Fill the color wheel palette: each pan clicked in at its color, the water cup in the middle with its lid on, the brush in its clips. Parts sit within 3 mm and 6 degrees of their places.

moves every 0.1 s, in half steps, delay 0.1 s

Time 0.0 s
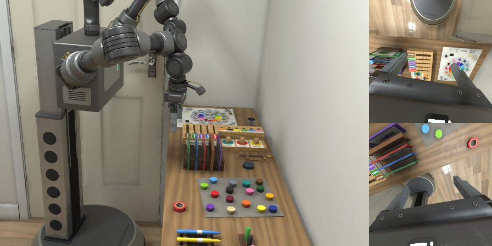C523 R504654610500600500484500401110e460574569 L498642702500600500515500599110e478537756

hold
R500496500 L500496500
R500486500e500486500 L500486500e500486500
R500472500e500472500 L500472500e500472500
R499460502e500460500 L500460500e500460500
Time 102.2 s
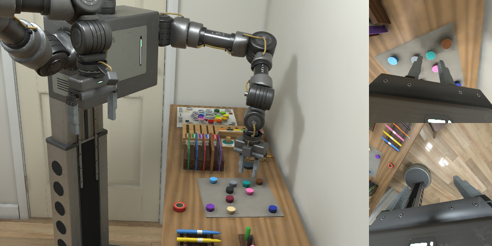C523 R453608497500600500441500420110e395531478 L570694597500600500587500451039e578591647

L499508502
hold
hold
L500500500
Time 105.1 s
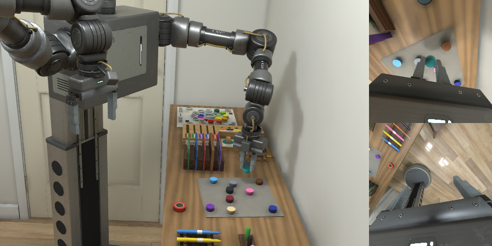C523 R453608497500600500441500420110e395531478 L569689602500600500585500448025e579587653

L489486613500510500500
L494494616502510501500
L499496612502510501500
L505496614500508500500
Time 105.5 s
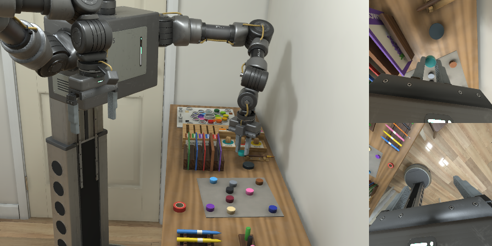C523 R453608497500600500441500420110e394531478 L567685626500600500582500442025e579583676

L509498614500508500500e464490619
L508500613500510500500
L505502614500510500500
L498502614502508501500e435514613
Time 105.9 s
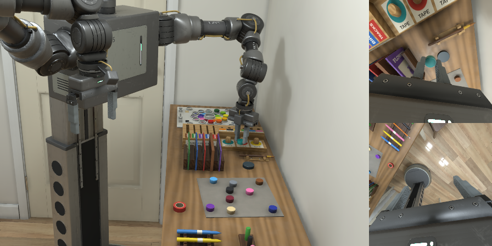C523 R453608497500600500441500420110e395531478 L569684649500600500578500437025e572582701

L494498612502508501500
L487498612501510498500
L482500612501510498500
L476500610500510500500
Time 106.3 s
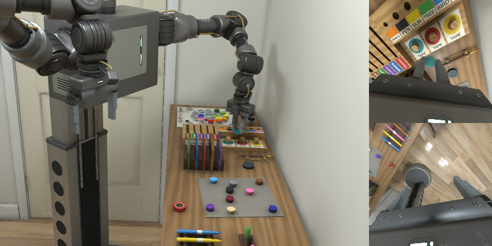C523 R453608497500600500441500420110e395531478 L568684673500600500573500432025e557584724

L472500610500508500500
L462500606500508500500
L456500605502510501500e393504566
L456500605502510501500e391506557
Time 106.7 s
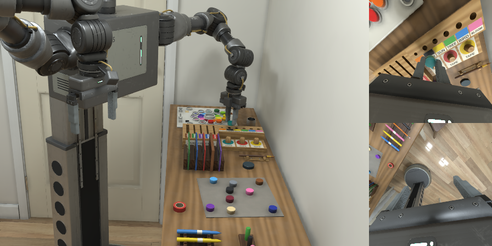C523 R453608497500600500441500420110e395531478 L561684699500600500568500427025e531584745

L458500606500508500500
L461500608500508500500
L470500609501510498500
L476500610501510498500e422492520
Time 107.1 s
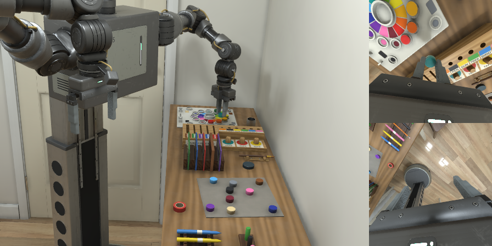C523 R453608497500600500441500420110e395531478 L554684719500600499564500423025e514584753

L481500611500510500500e435494514
L481500613502510501500e448490508
L483500614502510501500e466488505
L484500613501510498500
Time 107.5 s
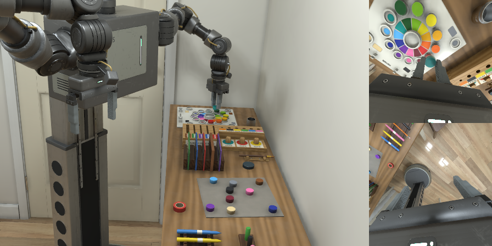C523 R453608497500600500441500420110e395531478 L550685742500600499558500419025e500582756

L482502612501508498500
L481508611502508501500
L485520599502508501500
L492540570501508498500e514526497
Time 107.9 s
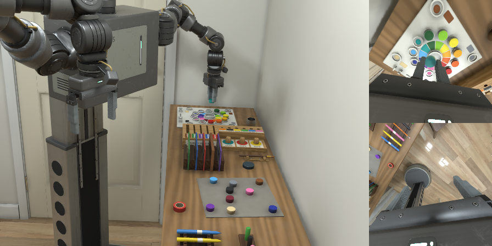C523 R453608497500600500441500420110e395531478 L546685766500600500553500415025e497580757

L497552536501506498500e511542497
L498546511e508540498
L499528502
L499516497
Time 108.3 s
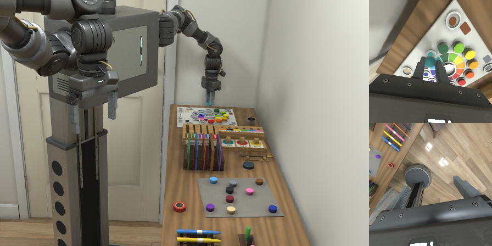C523 R453608497500600500441500420110e394531478 L545694776500600500549500413025e500586756

L499508497
L501504498
hold
hold
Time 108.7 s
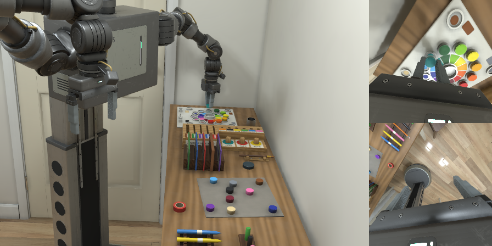C523 R453608497500600500441500420110e395531478 L545697775500600500549500413025e501588756

hold
L500506500
L500514500
L500518500
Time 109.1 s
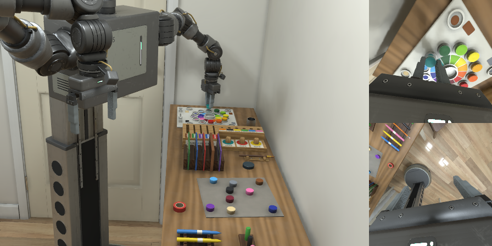C523 R453608497500600500441500420110e395531478 L545698776500600500549500413025e501589756

L499520502
L500518500
L500518500
L500522500
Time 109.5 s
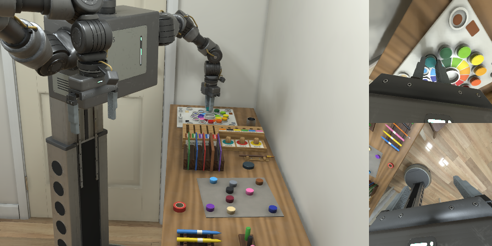C523 R453608497500600500441500420110e395531478 L545702775500600500549500413025e502591755

L499526502
L499528502
hold
L500514500
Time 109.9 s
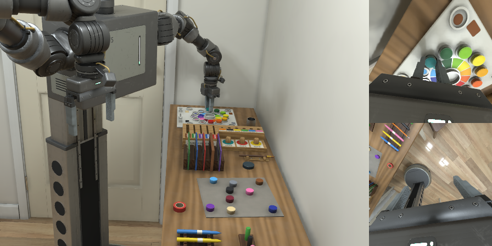C523 R452608496500600500441500420110e395531478 L545702775501600501549500413026e503593755

L500502500
L500500500
hold
hold
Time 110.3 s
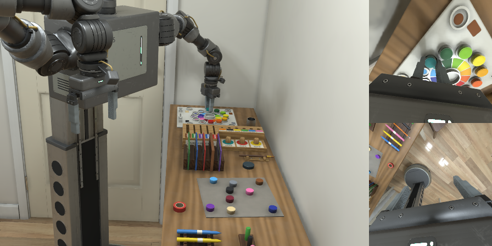C523 R453608497500600500441500420110e395531478 L545702775500600500549500413026e503592755

hold
L500498500
L500496500
hold
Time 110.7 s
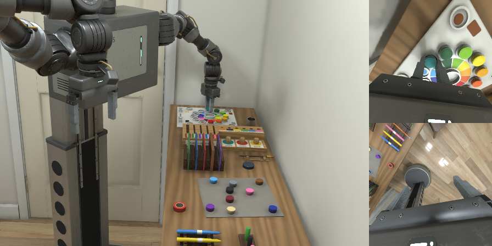C523 R453608497500600500441500420110e395531478 L545702775500600500549500413026e503592755

hold
L500498500
L500500500500500500514
hold
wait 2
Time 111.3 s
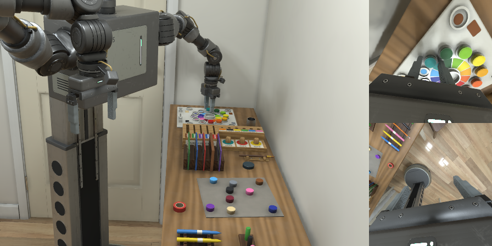C523 R453608497500600500441500420110e395531478 L545702775500600500549500413040e503592755

hold
L498486499
L498468499
L498440492500506500500e479462508
L499418478500516500500e469448509
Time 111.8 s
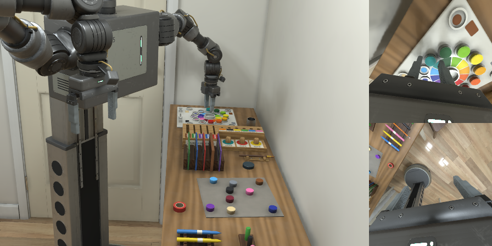C523 R453608497500600500441500420110e395531478 L545699775500600500549500413040e502589755

L498418450500524500500
L499432419500528500500
L500446398499532502500
L500460390499532502500e491478499
